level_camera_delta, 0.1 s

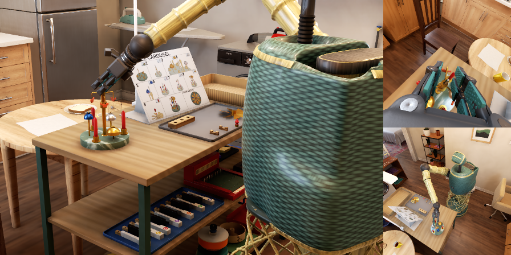R -330 486 1829, -69 70 19, 27 0 96, 30. Base. Camera 708, 1 33 94, 100 -2 0

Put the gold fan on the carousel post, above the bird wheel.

R500498499500500500506 B500500500
